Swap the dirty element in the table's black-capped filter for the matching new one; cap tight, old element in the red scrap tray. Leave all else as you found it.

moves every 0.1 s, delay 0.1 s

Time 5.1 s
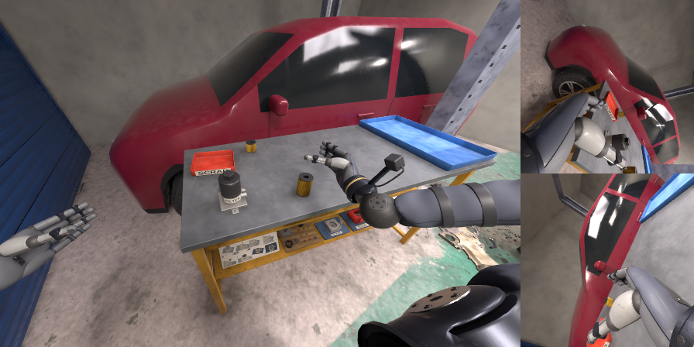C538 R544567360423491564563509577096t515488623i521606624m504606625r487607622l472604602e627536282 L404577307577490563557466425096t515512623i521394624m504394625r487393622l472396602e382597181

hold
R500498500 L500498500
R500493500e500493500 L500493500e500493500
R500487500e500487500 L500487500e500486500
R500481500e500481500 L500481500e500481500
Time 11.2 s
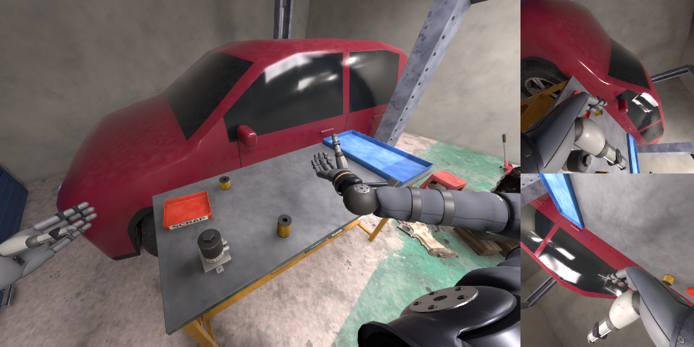C538 R558573376490449585499586551096t515488623i521606624m504606625r487607622l472604602e628557287 L404577307577490563557466425096t515512623i521394624m504394625r487393622l472396602e382597181

R505522512491508545500
R502524511490509546500
R498525509490510547500
R494526508490511548500e493523508
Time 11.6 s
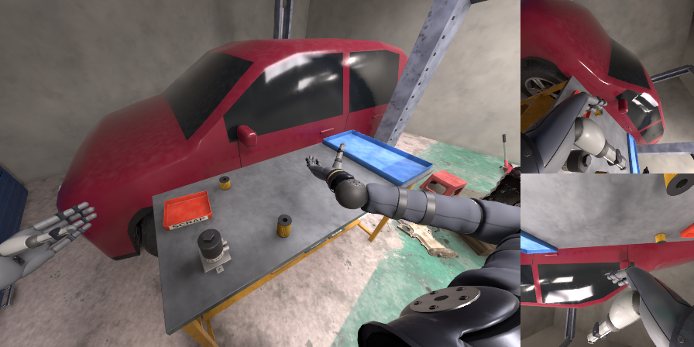C538 R561584381531470590448574543096t515488623i521606624m504606625r487607622l472604602e626567290 L404577307577490563557466425096t515512623i521394624m504394625r487393622l472396602e382597181

R491527507490511548500e491521508
R487526506489512548500e490521508
R483526504489512548500e488522508
R479524503489513548500e488521508
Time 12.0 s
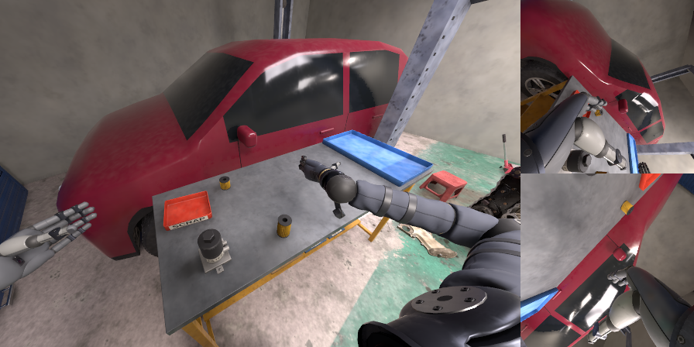C538 R558597383553516583417530547096t515488623i521606624m504606625r487607622l472604602e621578293 L404577307577490563557466425096t515512623i521394624m504394625r487393622l472396602e382597181

R475522502488513547500e487521508
R472519502487513545500e486521508
R471516501487514544500e485520508
R470513500486514543500e484518508
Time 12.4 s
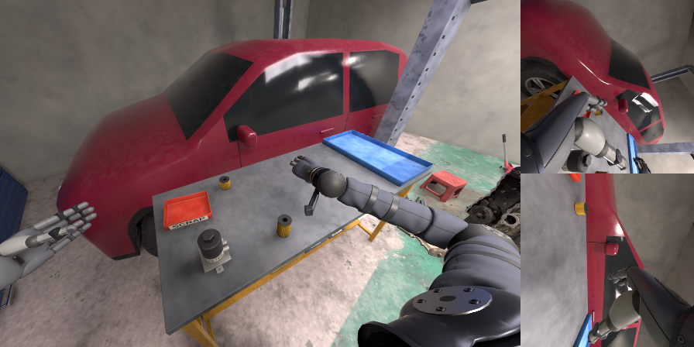C538 R546608384539564566424483563096t515488623i521606624m504606625r487607622l472604602e616587297 L404577307577490563557466425096t515512623i521394624m504394625r487393622l472396602e382597181

R469510500486514541500e484517507
R468507500486514539500e484516507
R469505500486513537500e484515507
R470502500486513535500e485514506
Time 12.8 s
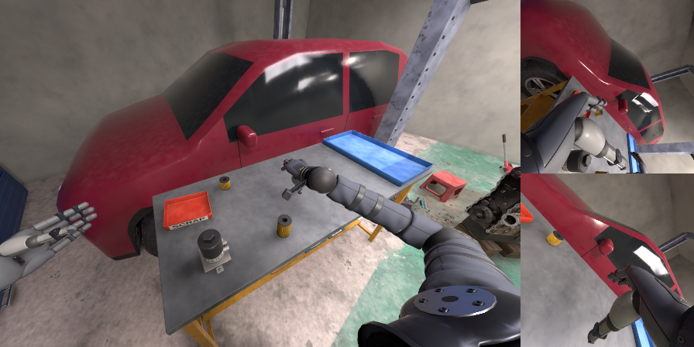C538 R529614383498591541462461584096t515488623i521606624m504606625r487607622l472604602e607597301 L404577307577490563557466425096t515512623i521394624m504394625r487393622l472396602e382597181

R471500500486513532500e485513506
R473499500486512530500e485511506
R475498499487511527500e487510505
R478497499487510525500e488509504
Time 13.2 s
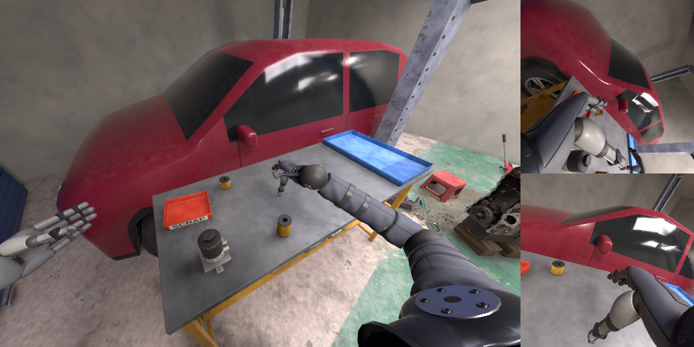C538 R517614382466590527492469595096t515488623i521606624m504606625r487607622l472604602e602601303 L404577307577490563557466425096t515512623i521394624m504394625r487393622l472396602e382597181

R480497500488508522500e488508503
R483496500489508519500e489507503
R485496500490507516500e491506503
R487497500492506514500e492505503
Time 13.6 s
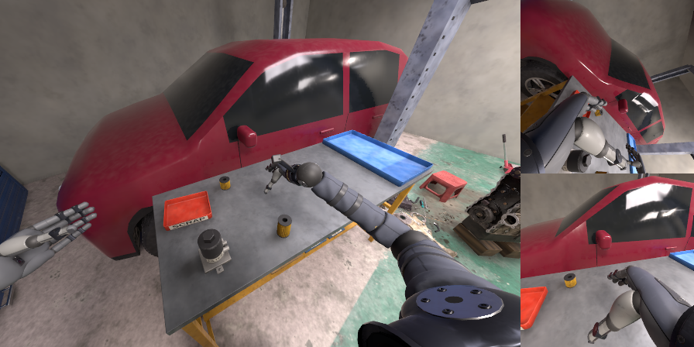C538 R508612381441579517512487598096t515488623i521606624m504606625r487607622l472604602e597604305 L404577307577490563557466425096t515512623i521394624m504394625r487393622l472396602e382597181

R490497500494505511500e494504502
R492498500495503508500e495503501
R495498500496502506500e496502501
R498499500e499501500
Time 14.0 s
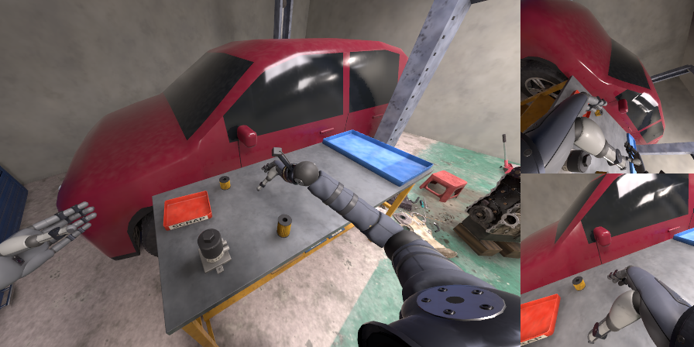C538 R503610382431571514519499598096t515488623i521606624m504606625r487607622l472604602e594606306 L404577307577490563557467425096t515512623i521394624m504394625r487393622l472396602e382597181

hold
R500500500500500500500
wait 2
L508503504496501504500
L516506508492502509500
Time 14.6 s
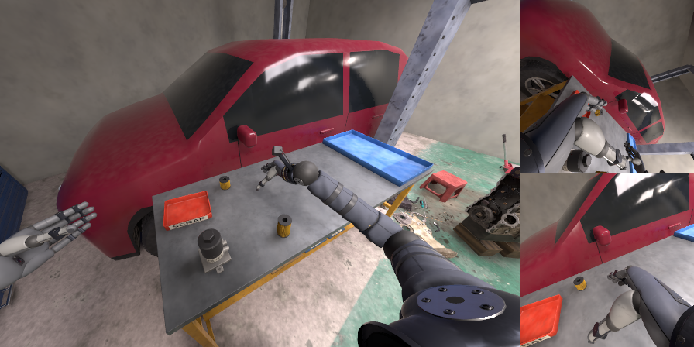C538 R503610382430570514520500598096t515488623i521606624m504606625r487607622l472604602e593606306 L404577307577490563557466425096t515512623i521394624m504394625r487393622l472396602e382597181

L521508511490503513500
L523510512489503514500
L523511512489503515500
L522510512489503515500
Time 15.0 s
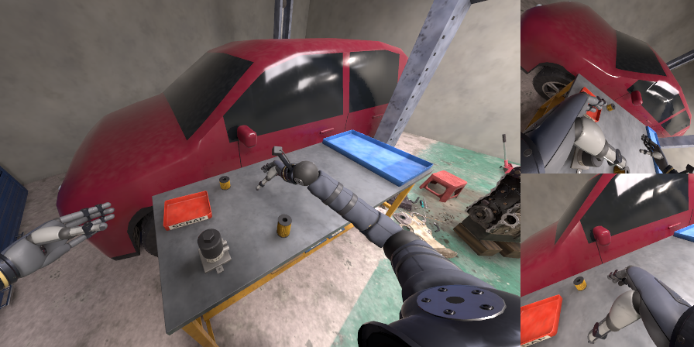C538 R503610381430570514520500598096t515488623i521606624m504606625r487607622l472604602e593606306 L413582312579515559560466428096t515512623i521394624m504394625r487393622l472396602e374586187

L522510512489503515500
L523511511490504515500
L524512511491504516500
L523512512491504516500
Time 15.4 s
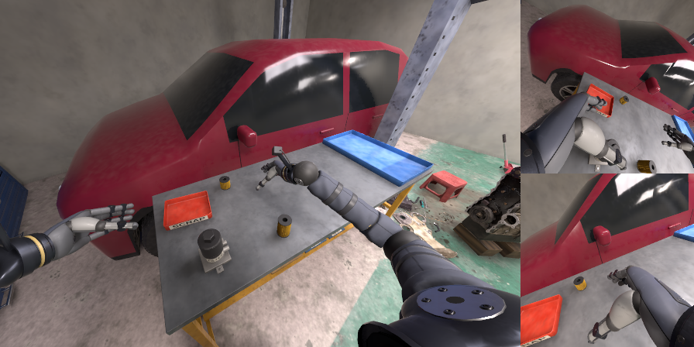C538 R503610381430570514520500598096t515488623i521606624m504606625r487607622l472604602e593606306 L423588317576541551564469430096t515512623i521394624m504394625r487393622l472396602e373590203

L523512512490505516500
L522513511490505516500
L522513510492505516500
L522514510492505516500
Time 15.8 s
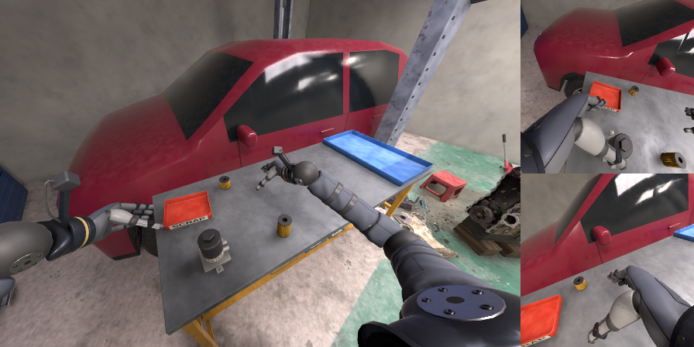C538 R503610381430570514520500598096t515488623i521606624m504606625r487607622l472604602e593606306 L432595321566565539566475429096t515512623i521394624m504394625r487393622l472396602e375594223

L521515509492506516500
L521515509493506516500
L520515509493506516500
L520516509493507516500
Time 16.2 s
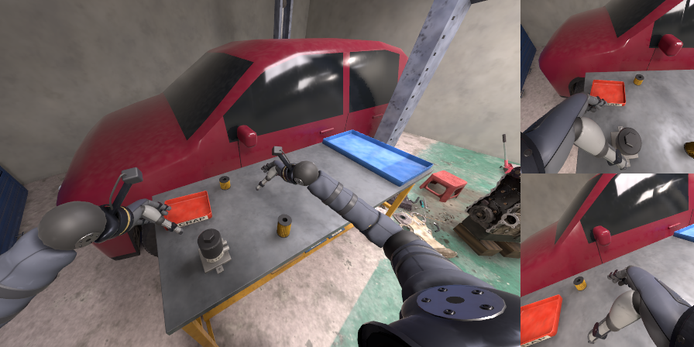C538 R503610381430570514520500598096t515488623i521606624m504606625r487607622l472604602e593606306 L441602325551582525565483426096t515512623i521394624m504394625r487393622l472396602e380595241

L519516508494508516500
L519517507495508516500
L518517506495508515500
L518517506495508515500
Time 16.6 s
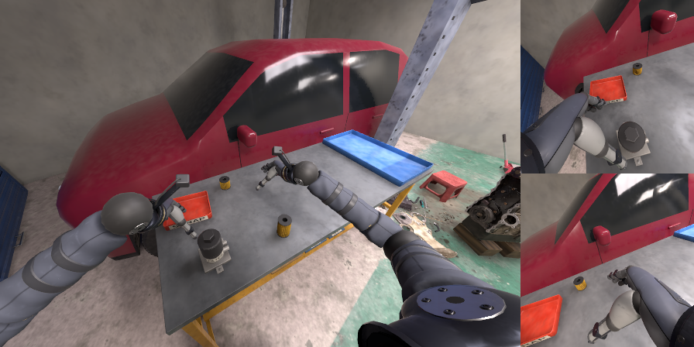C538 R503610381430570514520500598096t515488623i521606624m504606625r487607622l472604602e593606306 L448610328531594512559491420096t515512623i521394624m504394625r487393622l472396602e388593255

L517518506495509516500
L516519506496510516500
L515518505497510515500
L514516503497512513500e511494514
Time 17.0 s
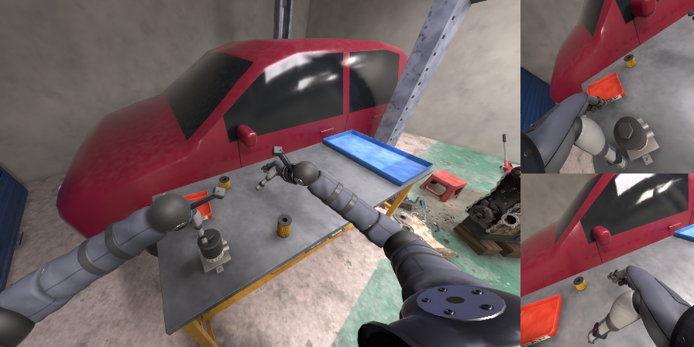C538 R503610381430570514520500598096t515488623i521606624m504606625r487607622l472604602e593606306 L455618330509600503549498413096t515512623i521394624m504394625r487393622l472396602e395592265

L508509502499524508500e493491499
L502503500500539502500e477490483
R499499499 L499500499500549499500
L498499499500553499500
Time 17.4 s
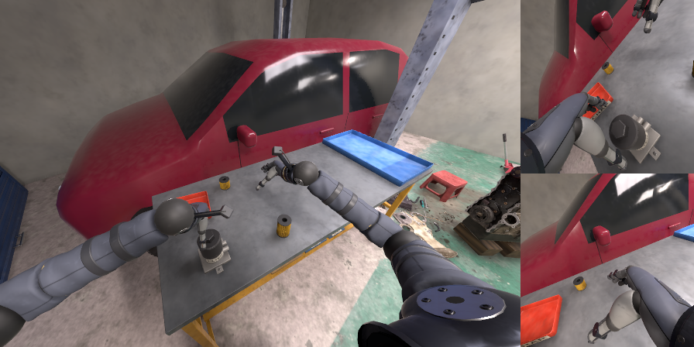C538 R503610381430570514520500598096t515488623i521606624m504606625r487607622l472604602e593606305 L457622331499600499507499400096t515512623i521394624m504394625r487393622l472396602e393589265

L499499499500551499500e477480483
L500499500500547498500
L500498501500545498500
L500499501501544499500
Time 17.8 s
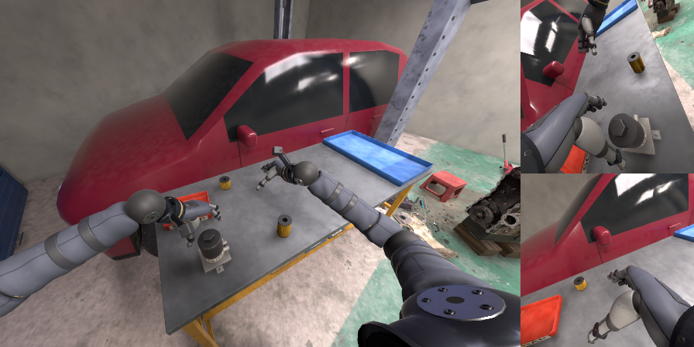C538 R503610381430570514520500598096t515488623i521606624m504606625r487607622l472604602e593606306 L457622331499600499438499422096t515512623i521394624m504394625r487393622l472396602e384582258

L499498500501544499500
L499499500500547499500
L500499500500550499500
L501500500500553500500
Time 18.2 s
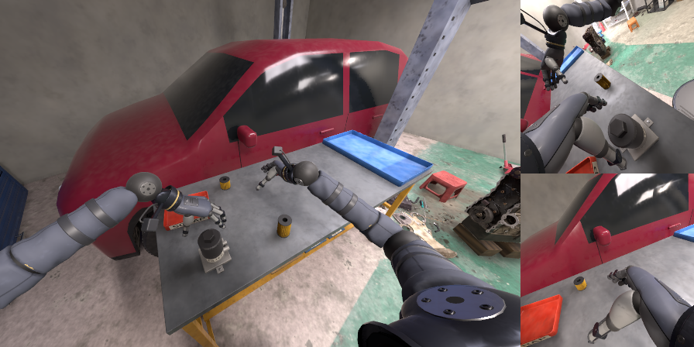C538 R503610382430570514520500598096t515488623i521606624m504606625r487607622l472604602e593606306 L457622331500600500402500479096t515512623i521394624m504394625r487393622l472396602e388581263

L501500500500555500500e535491535
L501500500500556500500e539484536
L500499500500555500500
L500499500500549500500e538478528
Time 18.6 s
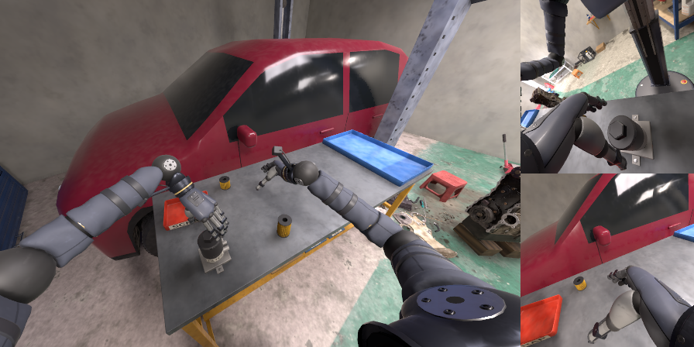C538 R503610381430570514520500598096t515488623i521606624m504606625r487607622l472604602e593606306 L457622331501600500418500557096t515512623i521394624m504394625r487393622l472396602e402577277

L500500500500541501500e531472522
L499499500501526501500
hold
hold
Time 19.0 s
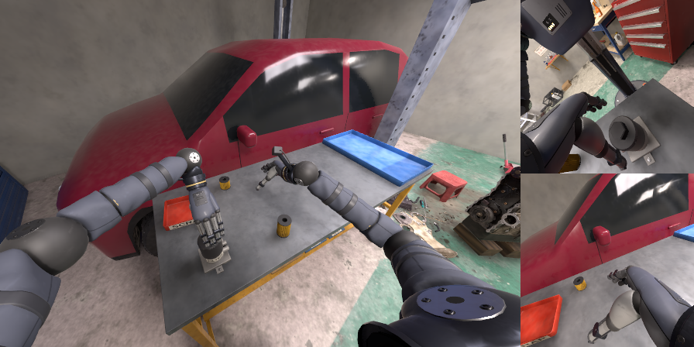C538 R503610381430570514520500598096t515488623i521606624m504606625r487607622l472604602e593606306 L457621331500600500456500590096t515512623i521394624m504394625r487393622l472396602e414569286

hold
L500508500t500498501i500502501m500502500r500503500l500502501
L501516501t500496501i500505501m500505500r500505500l500503502
L501522501t500496501r500505500e505506502
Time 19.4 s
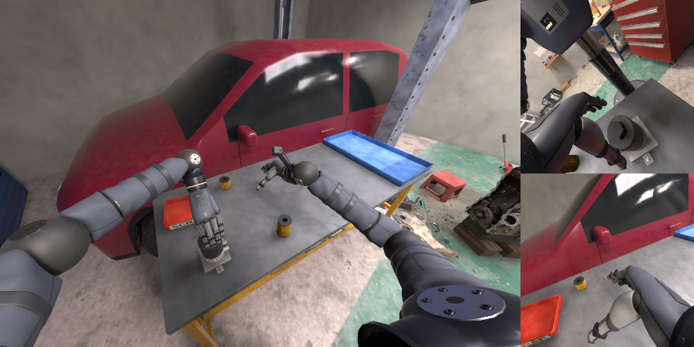C538 R503610381430570514520500598096t515488623i521606624m504606625r487607622l472604602e593606306 L457624331500600500455500590096t515511623i521395625m504395625r488395622l472397603e415570286

L500525501t500493501i500506500m500505500r500505500e505508501
L499526501500500501500t500494500i500505500m500505500r500505500l500503502
L499526500t500495500i500505500m500505500r500505500l500504502
L500520500t500496500i500505500m500505500r500505500
